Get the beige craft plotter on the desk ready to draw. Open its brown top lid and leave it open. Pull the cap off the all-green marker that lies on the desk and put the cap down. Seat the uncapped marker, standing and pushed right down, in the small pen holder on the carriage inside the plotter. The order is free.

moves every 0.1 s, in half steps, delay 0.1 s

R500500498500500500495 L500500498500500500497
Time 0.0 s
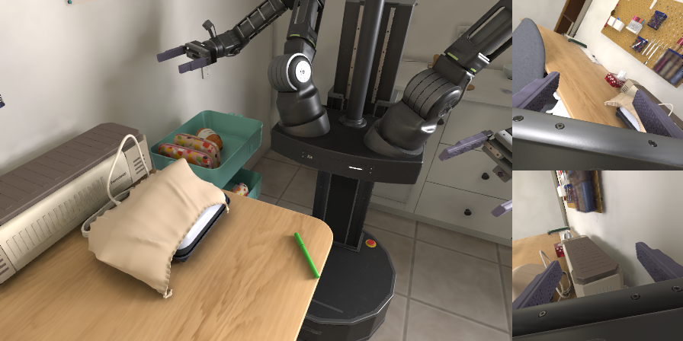C535 R431584518430507429429492570110e547531554 L590584362409507458458469585110e656520450

R496506493507496504500 L481510482505494497500
R490516484518490514489 L451526454512484489493
R486522477523486519500 L432538441515478486500
R485522473524484521494 L427542440517476485490
R485522475524484521500 L429544446518474483500
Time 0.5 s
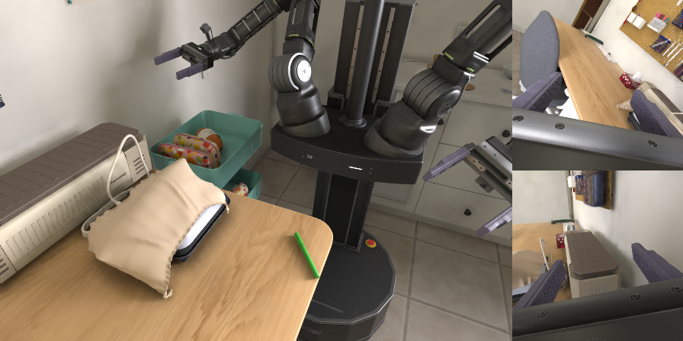C535 R429589514436509424425472560094e541534559 L577591351417520448444464575099e645516443

R486522477526486520495 L431544455518474483497
R486522477526486520500 L436544467518474483500
R487522474526486520494 L440544474518472483496
R488524476526486520500 L440544482518474483500e419488491
R488524476524484521495 L441544488518474483497
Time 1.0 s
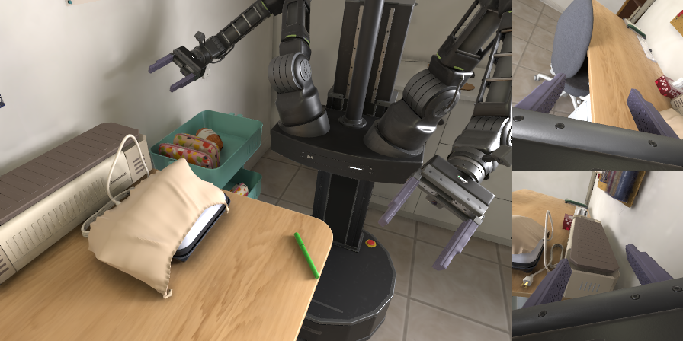C535 R425595507444517419426445539083e533538563 L559603342436542435423464552092e627513438

R488524476524484521500 L444544498518474483500
R488522478526486520495 L447544511518474483496e370498533
R488522478525486518500 L453542524516474483500e356506559
R486522479525486518494 L455538536516474483497e368516572
R488522478524486521500 L459540550519474485500e388526580
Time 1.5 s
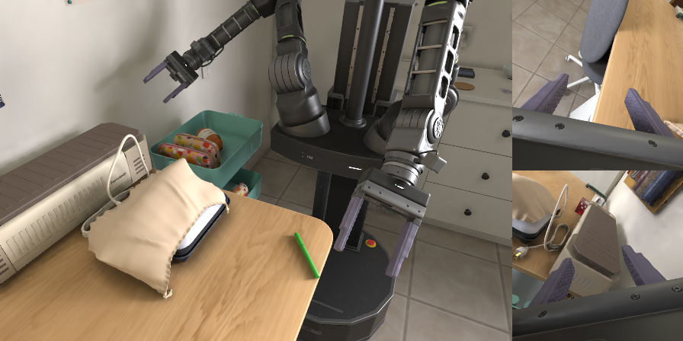C535 R421602501453526416435425513066e525539565 L544616346461562432408470525082e592514448

R488522476524486521495 L464540561519474485496e408530579
R488522478526486520500 L468540568516474483500
R488522478526484520494 L469540574516476483497
R490522476524484521500 L471542582519476485500e478514526
R488522478524486521495 L472540587519476485497e489508507
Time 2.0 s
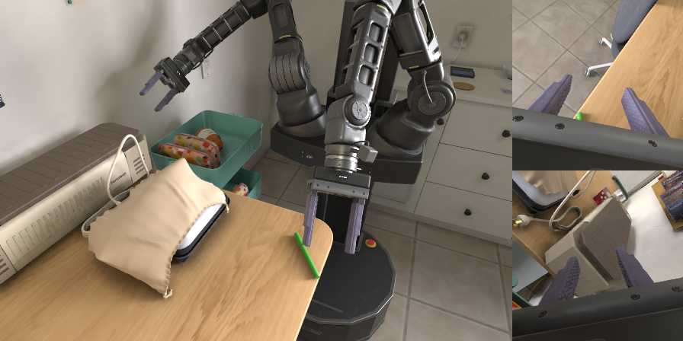C535 R417609494459537417453413485055e517540565 L534627366488577438402483498075e576520464

R488522478526486520500 L477536590517478485500e493504496
R488522478526486520495 L480534592517478485500e496502484
R486522479526486520500 L482534593517478487500e494504477
R486522479524486521500 L485532595516480488500e493506473
R492516484518490516500 L491520570512486491500e494504475
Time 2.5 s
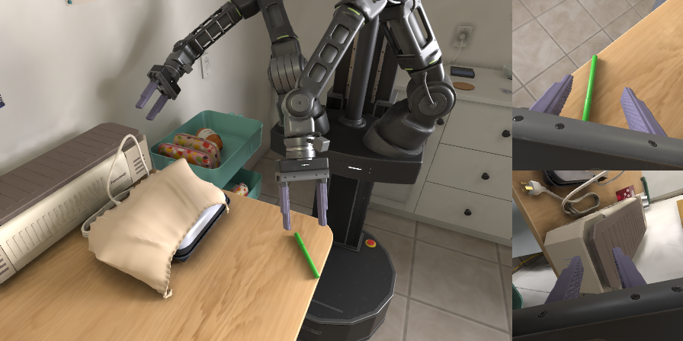C535 R413616488462548421475413459045e509540563 L528637392511585449403498476072e573522461

R499506494508496506500 L497508530505494497497e497500486
Le500500494
hold
hold
hold
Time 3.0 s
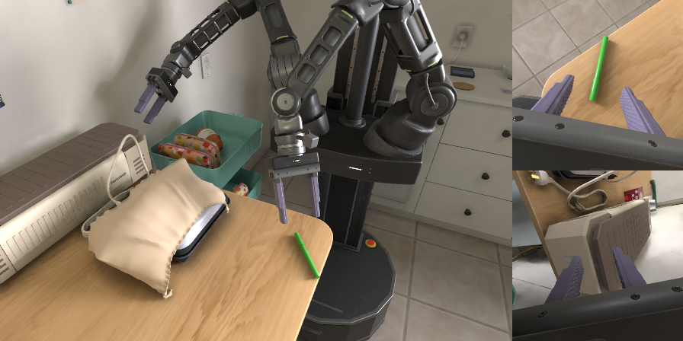C535 R412617488462550422478413455045e509540562 L527638396513586451404500473069e573522460

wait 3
L503498497
R504498499
hold
hold
R501500496500500500485 L502504500500500500480
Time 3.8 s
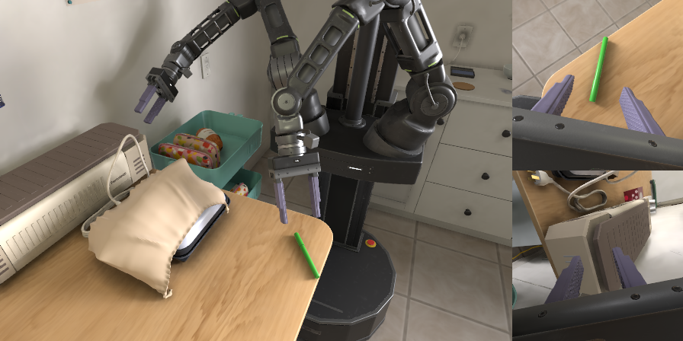C535 R413617488462550422478413455045e509540562 L527638396513586452404500473069e573522459

R492514475 L502526500e486508487
R481528457 L502546500502502500467e479514474
R481522457 L501550498e477518475
R486506470 L501544498500502500472e480518478
R493498479 L505534495
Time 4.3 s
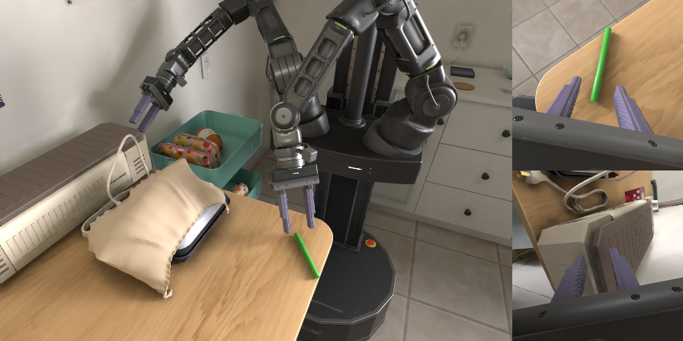C535 R409621479462550422478413456030e501543562 L527648395513587452403501474041e568526454

R494496485 L504526491500500502487
R495494489500500498500 L504520491
R495492489499500496500 L504516491500500500472
R495490489496500493500 L502508493
R495490489492500492500
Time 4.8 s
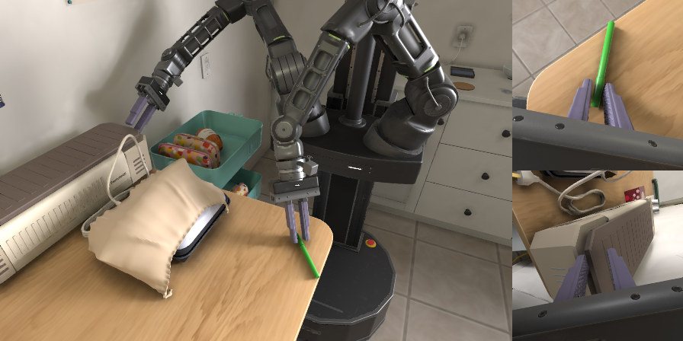C535 R407620477463551422474414456030e498541559 L528654393513587452403500474012e565529453

R495488489485500489500
R496480491480502486500
R493470489473504484500 L502500500
R492466492471504483500
R488462495468504481500
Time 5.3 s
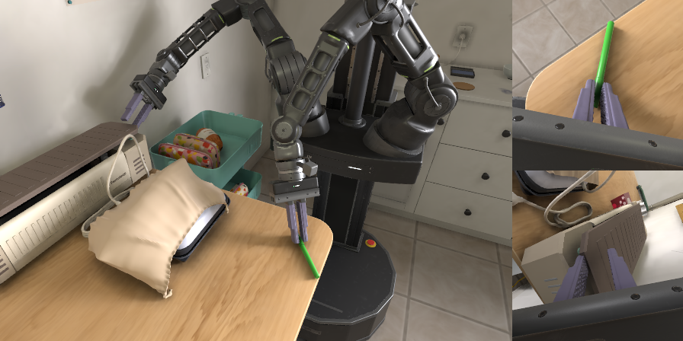C535 R405615475469540414461412473031e495546561 L528653393513587452403500474011e565529453

R487462499468506481500
R486464501470508481500
R487464505470508481500 L502498500
R485464508470510479500 L502490500
R484466508472510478500 L502478500
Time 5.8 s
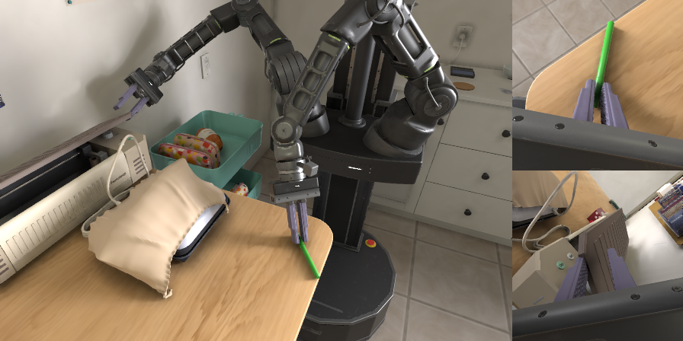C535 R401606477469521407442418500031e494553565 L528653393513587452403500474011e566528453

R482468511472512480500 L502464500
R480470511472512478500 L502450500
R479472514474512478500 L500444502
R477474514476514477500 L500448502
R475476517476516477500 L502468500
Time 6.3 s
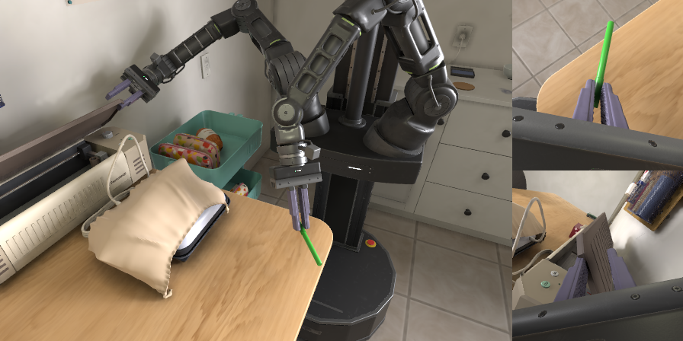C535 R396599480462506408428436526031e494558567 L528640393513587452403500474011e574522452

R475480517476514477500
R477484516478514477500
R475486517480516476500
R475488517480516476500
R475488517480516476500 L502498500
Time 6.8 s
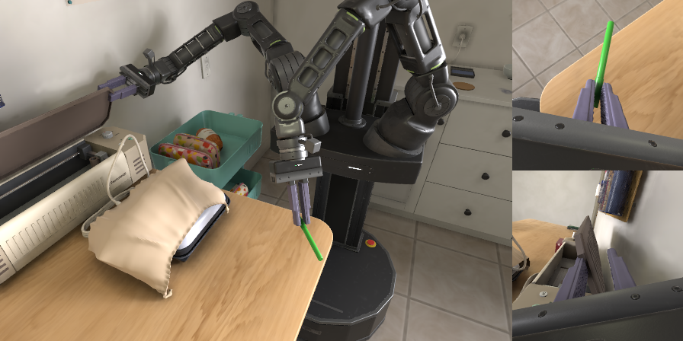C535 R388595484450497414421461547031e495561569 L528639393513587452403500474011e575522452

R475492517482518476500
R475494517483518475500
R475496517483518475500
R475496517483518473500
R477498516485516473500
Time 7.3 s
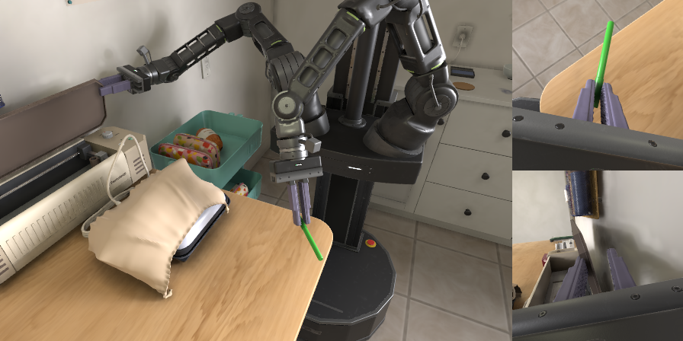C535 R381594488435498424424490565031e497561570 L528639393513587452403500474011e575521452

R477500516485516473500
R475502517487518472500e501488496
R480502517490516476500e503486495
R500500525495510489500e513490501
R521496534500504502500
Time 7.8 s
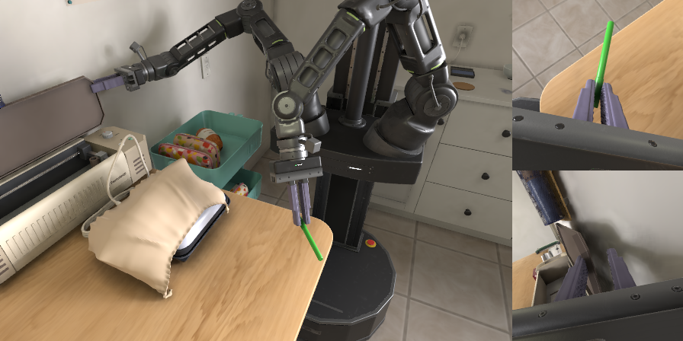C535 R376595493426505433434513574031e498558569 L528639393513587452403500474011e575522452

R541494541501502506500
R551494537501500506500
R534494522
hold
hold
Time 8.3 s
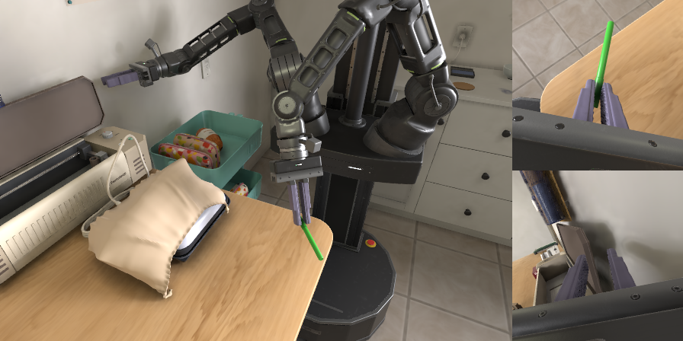C535 R384594501425504434434510575030e508555571 L528638393513587452403500474011e575521452

hold
hold
R525496485506488509500 L481496488499514504500
R547494472515476517500 L461494477498530509500
R554494468515474519500 L455492476498536509500
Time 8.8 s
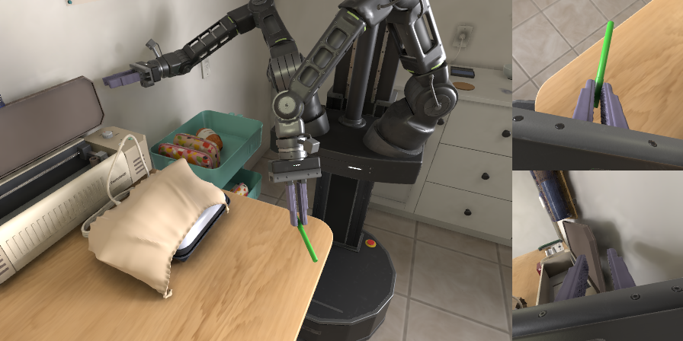C535 R389593498431503428428502569030e508553570 L524638391505587450401497485011e576521451

R554496468515474519503 L455490478498536507500
R554496468515472519500 L456490482496536507500
R554496468515472519500 L457488486496536509500
R552496468515472519500 L458488490496534509500
R553496466515472519500 L459486492496534507500e507496496
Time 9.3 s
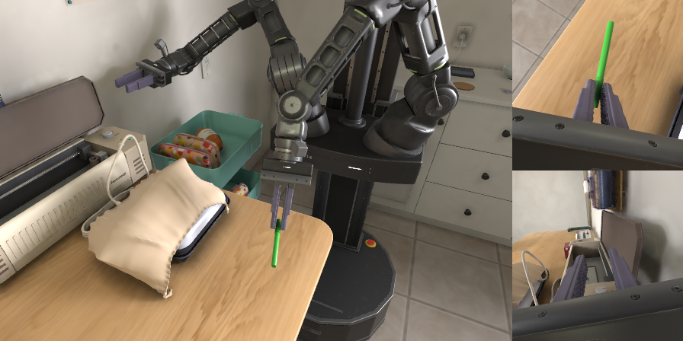C535 R403593490451504413414479547033e508549568 L511635386482585450402491519011e579520448

R553496464513472519500 L460486496495536505500e507496496
R553498464513472519500 L462484497496536507500e509496494
R551498465515472519500 L465484501496536507500
R551498465515472519503 L466484504495534505500
R550498463515472519500 L467484508493534506500
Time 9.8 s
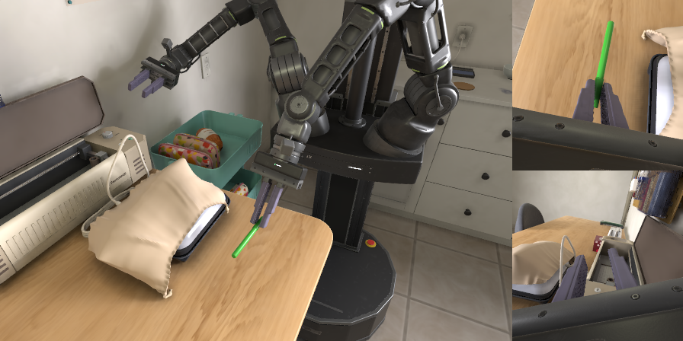C535 R417593480474510404412458519033e506545565 L500631386461581456415488551011e582519445

R550500463515472519504 L468482512493536506500
R550500463515474519500 L472482513493536506500
R550500463513474519500 L473482515494534508500
R548500463513472519500 L476482518494534508500
R548502461515472519500 L478482520493534506500
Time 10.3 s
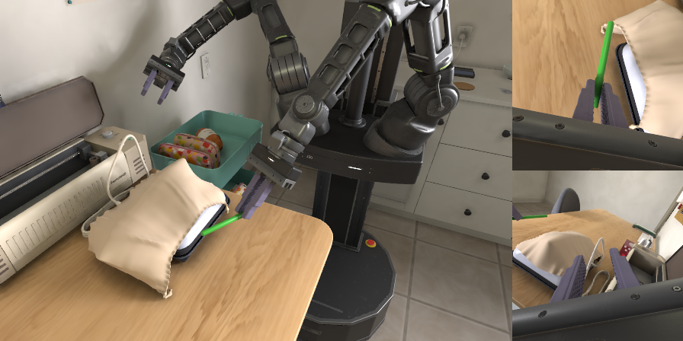C535 R431593469497520402420441490037e504540561 L492627390443575467438488578011e584518445

R548502461515472519500 L481482523493534506500e523498469
R550502461515472519503 L485482524493534506500e525498467
R547502459515474519500 L488482526493536506500e519498479
R546502460515474519504 L489484532493536506500e515500486
R544502460515474519500 L492482533493534506500e514498488
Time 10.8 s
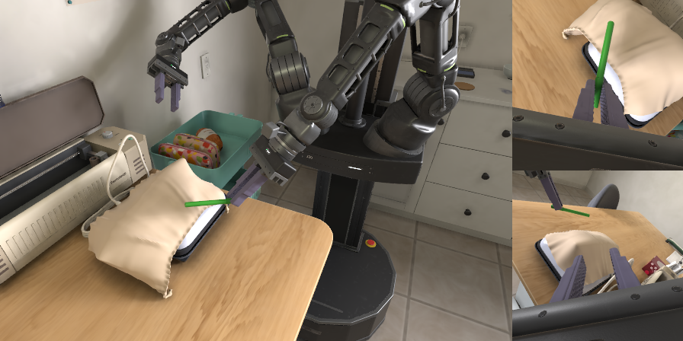C535 R444594458517536408438431462039e501534554 L487622398431570483468492594011e589517439

R544504460515474519503 L494482533493534506500e512498491
R545504458513472519500 L498484533493534506500
R545504458513472519500 L503484536494534508500
R543504458515474519500 L505484538494534508500
R541504457515474519500 L508484539493536506500
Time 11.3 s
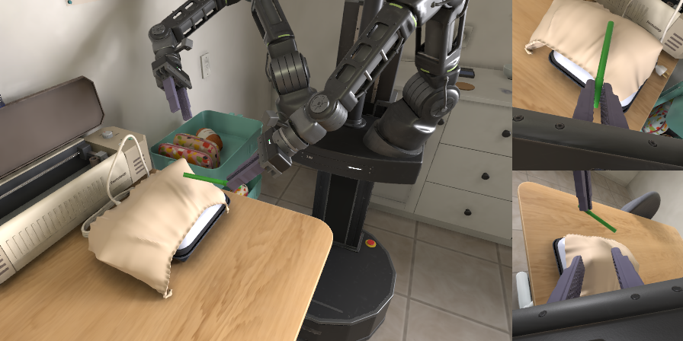C535 R456596447531553421465429439042e498528545 L486618407424565502501498600011e593517437

R540504455515474519503 L512484540494536508500
R540504455516474521500 L514484540494534508500
R541504457514474521500 L519484543494534508500
R535504460513476517500 L520486540494532508500
R523500476509484510500 L514490523497520505500
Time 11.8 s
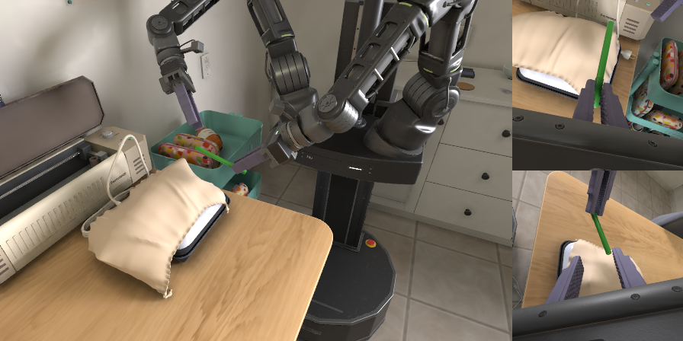C535 R466597434538569438495435424045e496522533 L490614419424561523533506594011e597516435

hold
R502498501
hold
L502498501
hold
R507506494500500500492
